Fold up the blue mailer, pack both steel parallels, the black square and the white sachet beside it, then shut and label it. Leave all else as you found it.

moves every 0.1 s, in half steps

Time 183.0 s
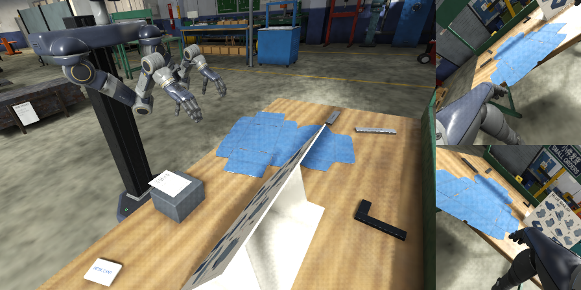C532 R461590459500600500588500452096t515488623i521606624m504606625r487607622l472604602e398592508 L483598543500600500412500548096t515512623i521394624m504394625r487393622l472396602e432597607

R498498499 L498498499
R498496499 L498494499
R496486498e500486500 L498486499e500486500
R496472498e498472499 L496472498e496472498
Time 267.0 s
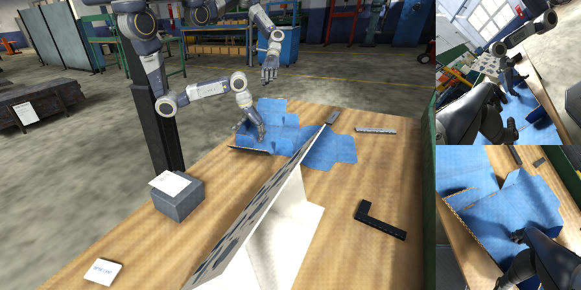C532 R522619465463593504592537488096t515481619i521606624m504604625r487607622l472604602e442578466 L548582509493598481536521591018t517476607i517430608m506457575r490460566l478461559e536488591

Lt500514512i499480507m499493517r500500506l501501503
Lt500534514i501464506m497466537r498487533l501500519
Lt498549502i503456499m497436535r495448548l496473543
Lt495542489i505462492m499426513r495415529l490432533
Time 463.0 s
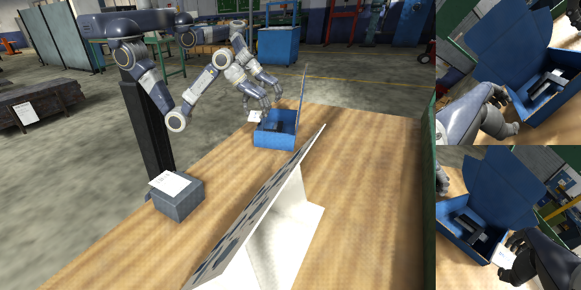C532 R531589452499600500596500473043t515517624i522575626m504575625r487571622l472590609e450593459 L554599511511599492414514549044t515483625i521424625m504423626r487424621l473421610e521529601

R573526572501510498500 L487502602495512491500e441494607
R574526570501510498500 L486502603495510491500e429494604
R574524569500508500500 L487502602495510491500
R569530562501508498500t501514498i499490498 L487502602495510491500
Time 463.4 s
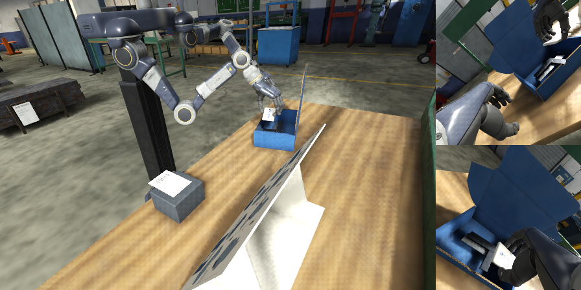C532 R548595468499600500594501467042t514517624i523575626m504573625r487569621l472590609e458589464 L551600534518598487419522555044t515483625i521424625m504423626r487424621l473421610e505528624

R558540550499508497500 L489502602495510491500
R542556532499506497500 L491502579496508494500
R524574515 L494500537
R510570502t503514498
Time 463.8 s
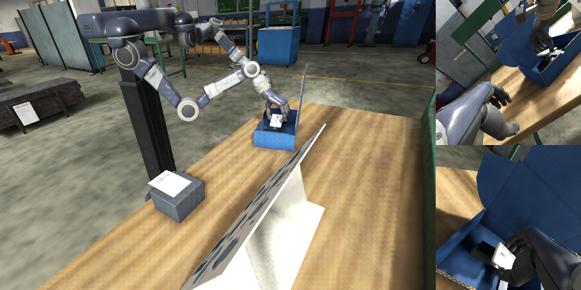C532 R556609474500600499593500464041t514518624i522575626m504573625r487569621l472590609e461587468 L550600547521596484423526558044t515483625i521424625m504423626r487424621l473421610e489526636

R502544496
R499522497
R496514498t500511498i499494499m501496500
R494512499t499506499i499496500m501496500
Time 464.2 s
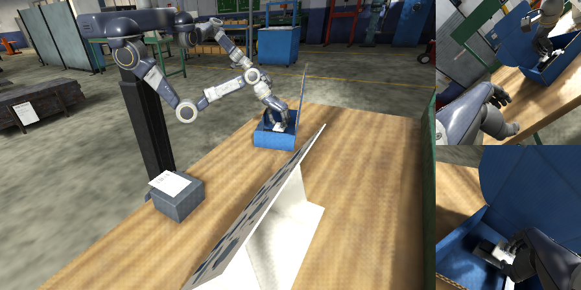C532 R557613474501600500593499463019t516533622i521565624m504569624r487569621l472590609e459589468 L550600547520597484423526558044t515483625i521424625m504423626r487424621l473421610e489525636

R495512498i499496500m500496500
Rt500503500i500496500m500496500
Rt500503500i500496500m500496500
Rt500503499i500496500
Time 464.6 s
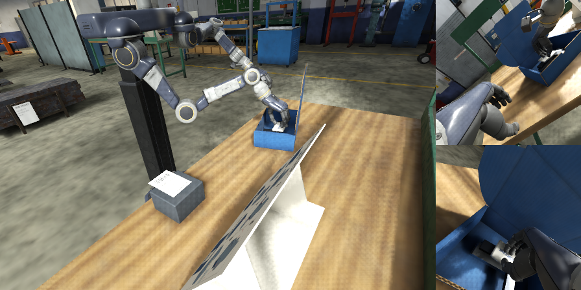C532 R557613474502600500593498463012t516536622i521562624m504564624r487569621l472590609e458589468 L550600547520597484423526558044t515483625i521424625m504423626r487424621l473421610e489525636

R498500499500500500500t500504499i500495499m500497500
hold
Rt500503500i500497500m500498500
Rm500498500
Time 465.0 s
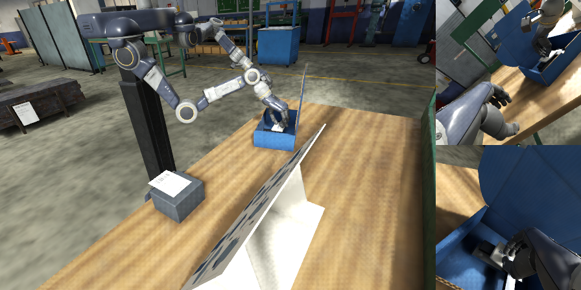C532 R557613474502600500593498463005t516540621i521558623m504561624r487569621l472590609e458589468 L550600547520597484423526558044t515483625i521424625m504423626r487424621l473421610e489525636

Ri500498500
Rt500502500i500497500m500498500
Rm500498500
Rt500502499m500498500
Rt500503499i500498499m500498500
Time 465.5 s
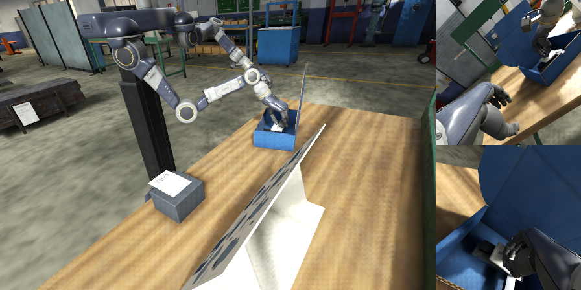C532 R557613474502600500593498463000t516543621i521555623m504558624r487569621l472590609e458589468 L550600547520597484423526558044t515483625i521424625m504423626r487424621l473421610e489525636

Rm500498500
hold
Rt500499500i500499500
Rt499492503i500503502m500502502r500501501
hold
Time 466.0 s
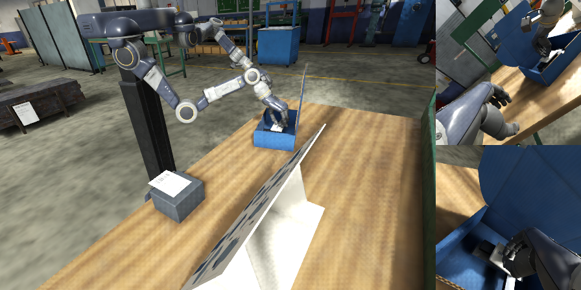C532 R557613474502600500593498463002t515539622i521555624m504557624r487570622l472590609e458589468 L550600547520597484423526558044t515483625i521424625m504423626r487424621l473421610e489525636

Rt500499500i500500501m500501500r500499500
R493488497t501508497i500496498m500498499r500498499
R478454495504500500500
R462428487511500500500
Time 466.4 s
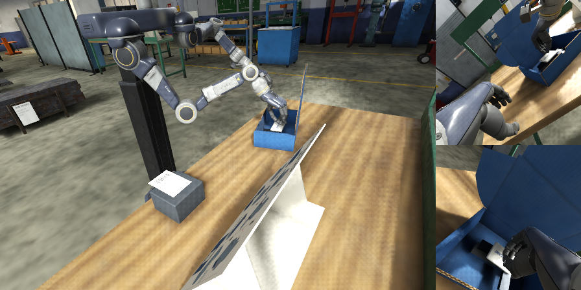C532 R555609474502600501593499463000t516543621i521554623m504556624r487568621l472590609e458589468 L550600547520597484423526558044t515483625i521424625m504423626r487424621l473421610e489525636

R441432476518502499500t499490504i500504502m500501502r500500501l500499500
R449460477515502500500t499493504i500501502m500498502r500496501l500496500
R476486489506500501500t499496503i500499502m500497501l500495500
Rt500502501i500496501m500495500r500494500l500495500
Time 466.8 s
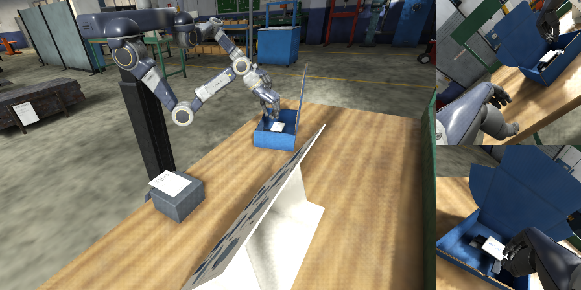C532 R546600470502599510593502463002t515537625i521555626m504553626r487565622l472585609e455591466 L550600547521597484423526558044t515483625i521424625m504423626r487424621l473421610e489525636

Rt500505500i500495500r500494500l500495500
R495496498t500505500r500494500l500495500
R487492494503500499500t500503499i500496499m500498500r500492500l500492500
R464486482512500499500t501507497i499495498m500498499r500491500l500486500
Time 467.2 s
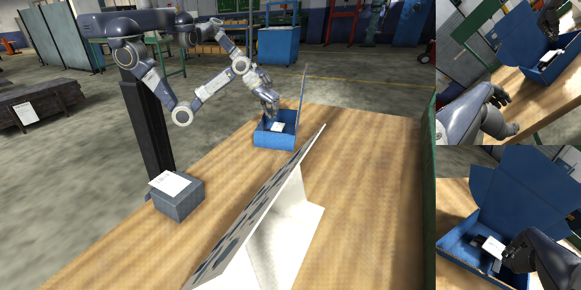C532 R545599470502599512593502463000t515540625i521551626m504550626r487556622l472576609e455591466 L550600547520597484423526558044t515483625i521424625m504423626r487424621l473421610e489525636

R431480464524500500500t501511496i499493497m500497498l500480500
R408478452530502501500t501505498i500497498m500499499l500479500
R400476449532502501500t501504499i500497499
R400476449534502502500t501503499
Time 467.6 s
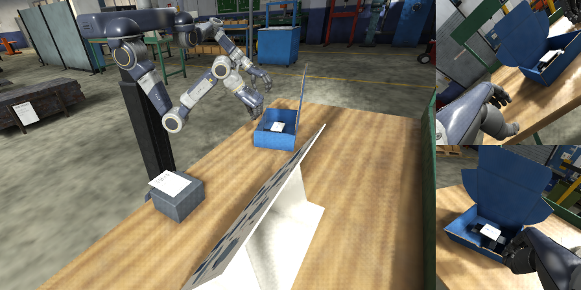C532 R526594460503594534592511463000t515542624i522551626m504550625r487551622l472553609e446596464 L550600547520597484423526558044t515483625i521424625m504423626r487424621l473421610e489525636

R402476449534500502500
R402476449534500502500
R402478449534500502500
R413480454530500502500
